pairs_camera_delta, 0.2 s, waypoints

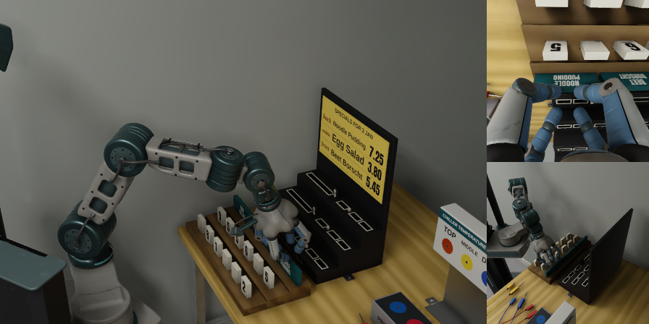R 108 210 1640, 30 72 62, 30 -69 65, 34, tips 0 -27 157, 26 0 156, 0 26 156, -26 0 156. Base. Camera 1101, 0 -87 -49

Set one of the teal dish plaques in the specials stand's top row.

position x=+0 y=+2 z=+1 rotation rx=+0.1 ry=+0.9 rz=+0.5 grip=+2 thumb thumb_x=+0 thumb_y=-1 thumb_z=+0 index index_x=+1 index_y=+0 index_z=+1 middle middle_x=+0 middle_y=+1 middle_z=+1 ring ring_x=-1 ring_y=+0 ring_z=+1 | base forward=+0 left=+0 turn_left=+0.0
